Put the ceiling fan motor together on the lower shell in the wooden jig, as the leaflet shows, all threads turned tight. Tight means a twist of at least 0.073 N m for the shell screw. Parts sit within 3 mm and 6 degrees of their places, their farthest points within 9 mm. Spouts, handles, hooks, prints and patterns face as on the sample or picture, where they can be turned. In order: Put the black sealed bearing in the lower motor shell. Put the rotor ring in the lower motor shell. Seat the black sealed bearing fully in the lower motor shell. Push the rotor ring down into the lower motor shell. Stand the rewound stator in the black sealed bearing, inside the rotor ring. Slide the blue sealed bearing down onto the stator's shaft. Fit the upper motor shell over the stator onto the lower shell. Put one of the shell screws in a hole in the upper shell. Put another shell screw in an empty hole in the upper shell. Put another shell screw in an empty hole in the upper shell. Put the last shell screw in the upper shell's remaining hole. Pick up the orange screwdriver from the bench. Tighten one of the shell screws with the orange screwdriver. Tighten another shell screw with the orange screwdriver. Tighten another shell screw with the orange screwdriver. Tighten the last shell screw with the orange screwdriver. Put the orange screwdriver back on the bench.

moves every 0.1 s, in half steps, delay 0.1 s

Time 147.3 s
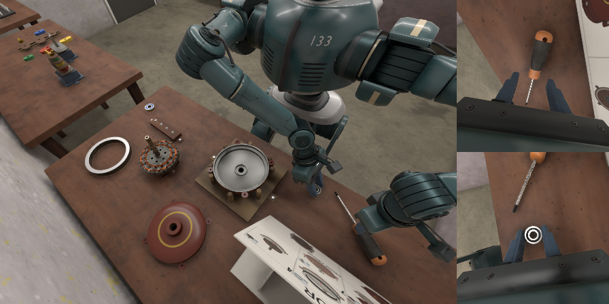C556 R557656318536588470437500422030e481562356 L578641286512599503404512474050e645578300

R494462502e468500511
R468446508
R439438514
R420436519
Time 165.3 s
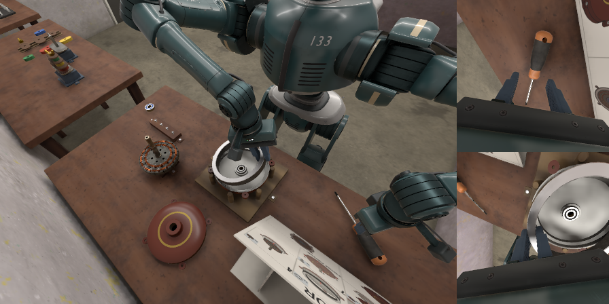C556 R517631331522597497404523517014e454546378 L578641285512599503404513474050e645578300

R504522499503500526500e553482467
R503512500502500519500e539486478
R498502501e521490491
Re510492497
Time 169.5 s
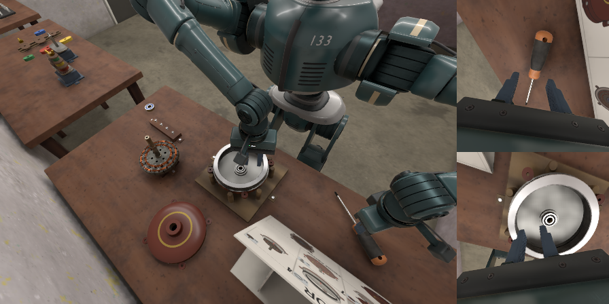C556 R503636333500600500401500517026e459541377 L578641286512599503404512474050e645578300

R465534505
R488532502
hold
R500504500
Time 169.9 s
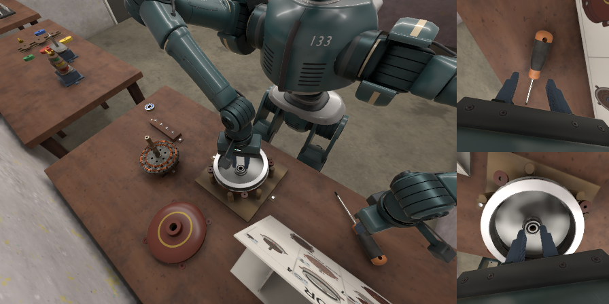C556 R500641334500600500401500517026e456544377 L578641286512599503404512474050e645578300

hold
hold
R503502497500500500488
R503504495
R502506496
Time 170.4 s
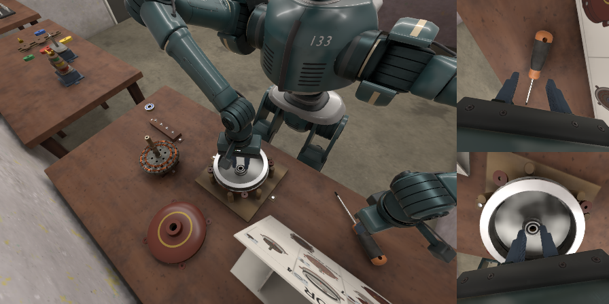C556 R500641333500600500401500517019e457544377 L578641286512599503404512474050e645578300

R500508497
R500510500
R500512500
R500514500
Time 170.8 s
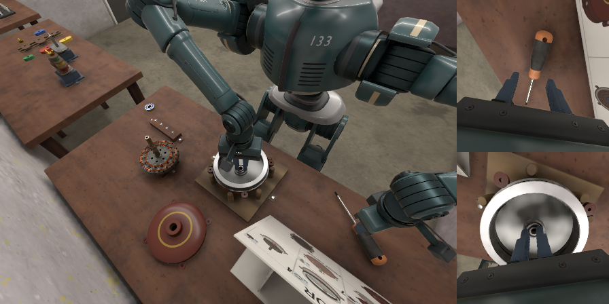C556 R500643333500600500401500517014e457545376 L578641286512599503404512474050e645578300

R502516499
R502520499
R502526499
R500530500
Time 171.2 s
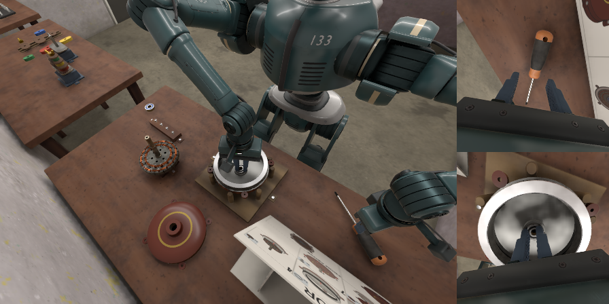C556 R501644333500600500401500517014e457546375 L578641286512599503404512474050e645578300

R500532500
R500534500
hold
R500526500
R500516500
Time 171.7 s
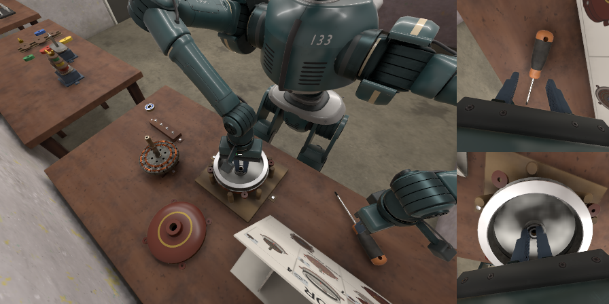C556 R501645333500600500401500517014e457546375 L578641286512599503404512474050e645578300

R500510500
R498502501
hold
hold
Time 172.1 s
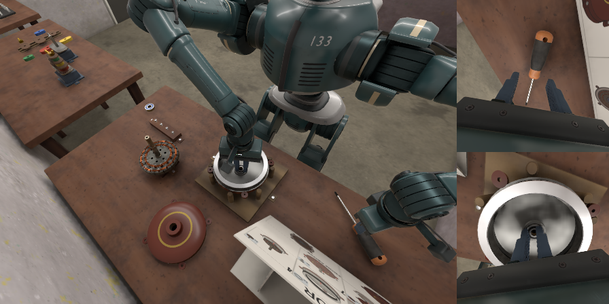C556 R500645333500600500401500517014e457546375 L578641286512599503404512474050e645578300

hold
hold
R500484500500500500540
R499466498500500500540
R497452490500500500540
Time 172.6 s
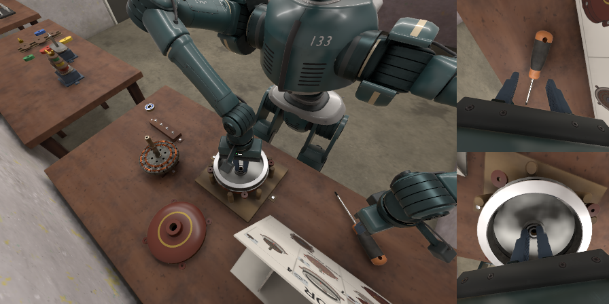C556 R500642333500600500401500517024e457544377 L578641285512599503404512474050e645578300

R496452480500500500540
R493470469502500499540
R492492468500500497540
R494506479502500499540
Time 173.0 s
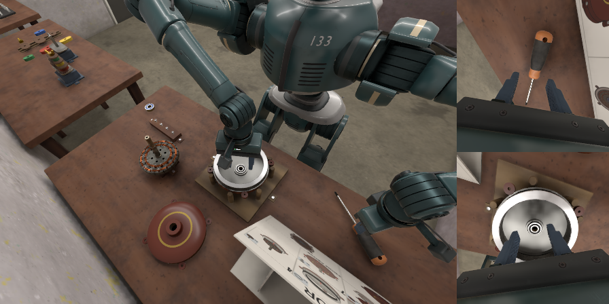C556 R499635328501600501401501517060e456544377 L578641286512599503404512474050e645578300

R497504493500500500540
R500502500500500500537
hold
hold
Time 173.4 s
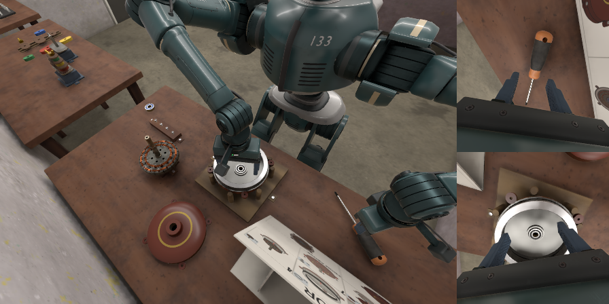C556 R499635327501600501401501517096e456545377 L578641286512599503404512474050e645578300

hold
hold
R500504500
R500508500
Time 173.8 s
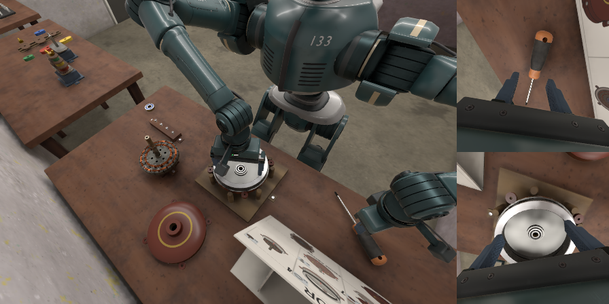C556 R499636327501600501401501517110e456545377 L578641286512599503404512474050e645578300

R502512499
R500514497
R500516497
R502522499
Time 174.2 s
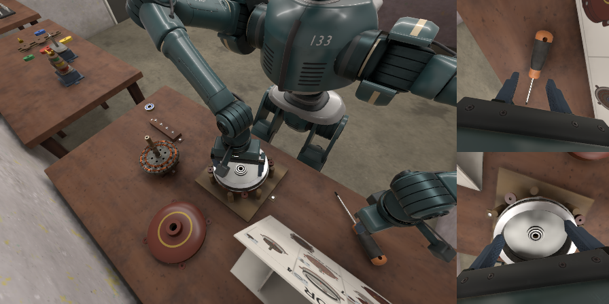C556 R499637326501600501401501517110e457546376 L578641286512599503404512474050e645578300

R500526500
R500530500
R500534500
R500536500
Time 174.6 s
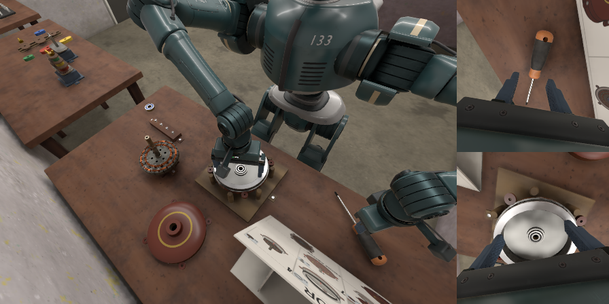C556 R499638326501600500401501517110e457546376 L578641286512599503404512474050e645578300

R500534500
R500532500
R500524500
R500516500e505500496
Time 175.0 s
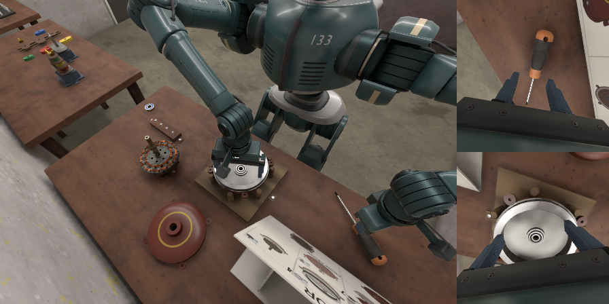C556 R499638326501600500401501517110e457546376 L578641286512599503404512474050e645578300

R500508500
R500502503
R500500503
hold
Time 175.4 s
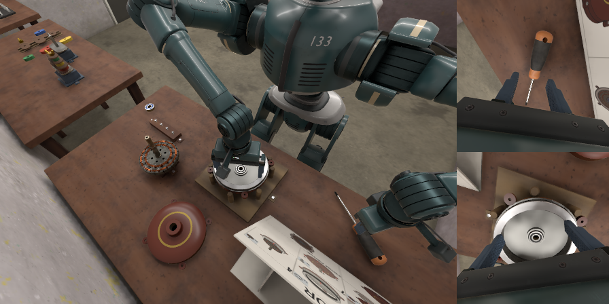C556 R499638326501600501401501517110e457545376 L578641285512599503404512474050e645578300

R500500500
hold
R500498500500500500460
R496480501500498500460
R485462504500494500460
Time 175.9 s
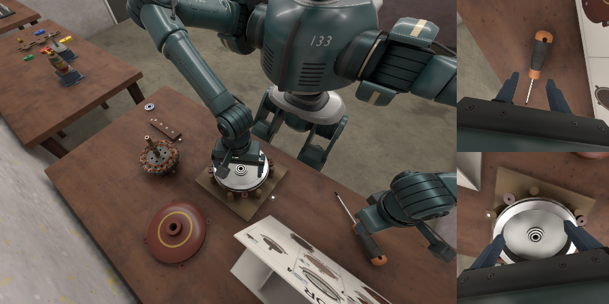C556 R499638327501600501401501517099e457545376 L578641286512599503404512474050e645578300

R456452513500486500460
R425456525500476500460
R402458531500468500463
R396464533500464500500
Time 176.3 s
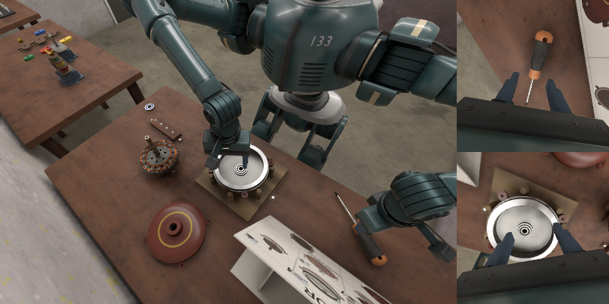C556 R488628330501600500400501504063e448542388 L578641286512599503404512474050e645578300

R396466533500464500500
R394466535501464502500
R394464535501464502500e464506576
R393464533501464502500e471506572
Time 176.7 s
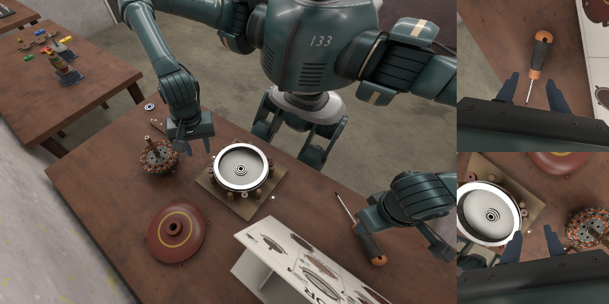C556 R463620338501600500403501475040e438544405 L578641286512599503404512474050e645578300

R393466533501464502500e475510567
R394468535501464502500e478514562
R398468534500466500500e483514555
R404472531500468500500
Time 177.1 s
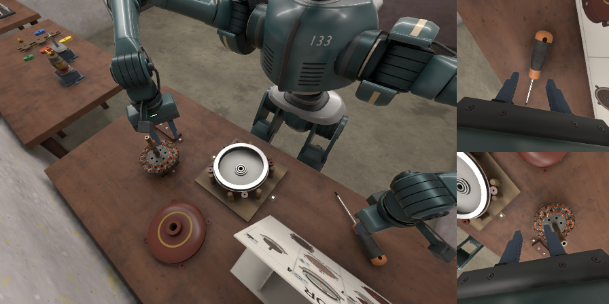C556 R441613345501600500412501452040e433547418 L578641286512599503404512474050e645578300

R431498523501476502500
R460522512501484502500
R485524504
hold
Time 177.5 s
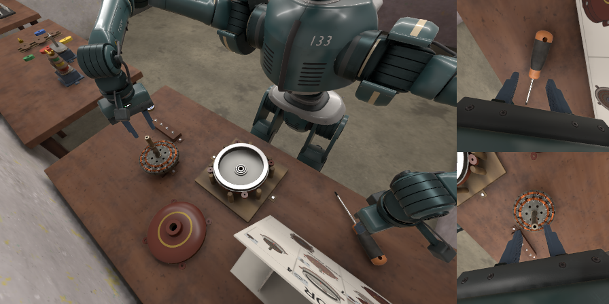C556 R431614348501600500419501442040e431550422 L578641286512599503404512474050e645578300

hold
hold
hold
hold
R500520497
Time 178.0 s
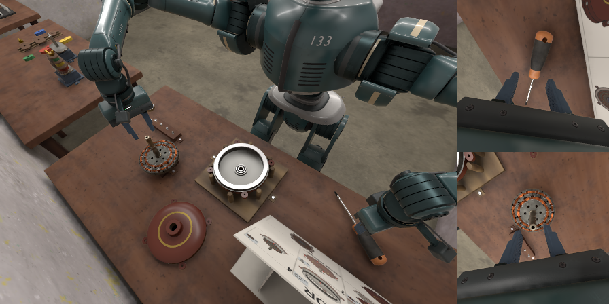C556 R431615348500600500419500442040e431550422 L578641286512599503404512474050e645578300

R500540497
R500552500
R500550500
R500544500
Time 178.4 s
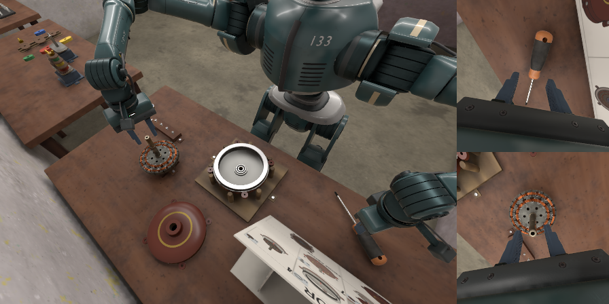C556 R431624347500600500419501442040e430554420 L578641286512599503404512474050e645578300

R500538500
R500522500
hold
R500500500
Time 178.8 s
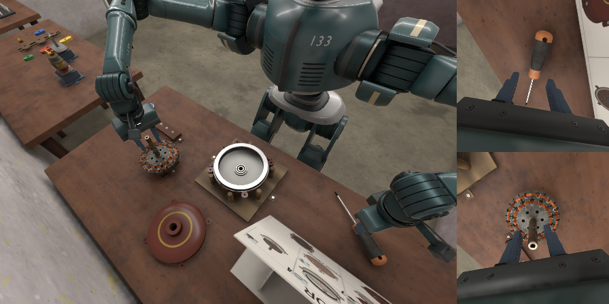C556 R431629347500600500419501442040e429556420 L578641286512599503404512474050e645578300

hold
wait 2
R500500500499500498460
hold
R500500500500500500500
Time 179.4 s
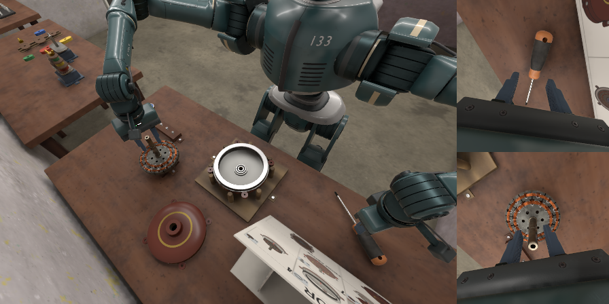C556 R432629347501600500419501442029e429556420 L578641286512599503404512474050e645578300

hold
hold
hold
R500488500
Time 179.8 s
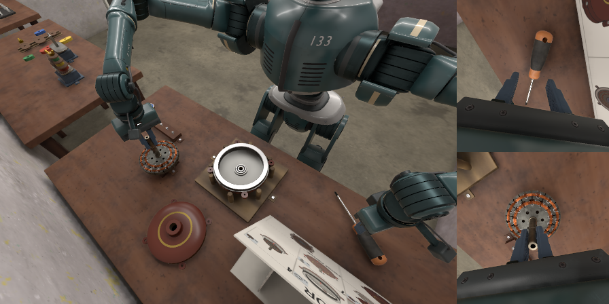C556 R432629347501600500419501442015e429556420 L578641286512599503404512474050e645578300

R500470500e506482501
R507444497
R522420492
R550420488
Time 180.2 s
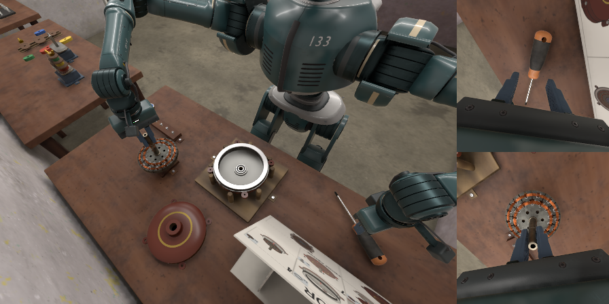C556 R433622347500600501419501442015e430552420 L578641285512599503404513474050e645578300

R583424482
R603438478
R612448476e525460464
R612460479e530462458
